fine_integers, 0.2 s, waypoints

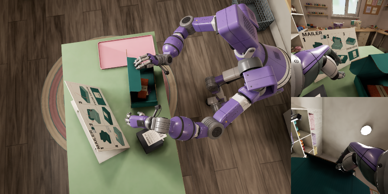R 669 -35 1008, 94 34 4, -4 1 100, 0, tips 14 39 125, 20 51 125, 4 54 125, -12 54 123. L 722 223 991, 9 -58 -81, -100 -6 -7, 30, tips 15 -24 124, 21 -69 126, 4 -70 125, -12 -70 122. Base. Camera 706 690 2435, -4 -36 -93, -99 15 -2
66851,-3526,100762,9823,14349,14712,0,1429,3920,12470,2024,5116,12532,375,5407,12535,-1228,5442,12269,72244,22330,99076,19257,-18545,6981,3020,1510,-2425,12446,2094,-6927,12562,409,-6962,12538,-1244,-6996,12164,0,0,0

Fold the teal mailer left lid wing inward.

67329,-3597,99580,9649,14167,14800,0,1724,6703,11186,1947,3369,11698,471,4559,12152,-1158,4620,11933,72297,22321,99035,19253,-18540,6973,2989,1512,-2494,12400,2095,-6833,12514,406,-6954,12540,-1247,-6989,12167,14,-19,1
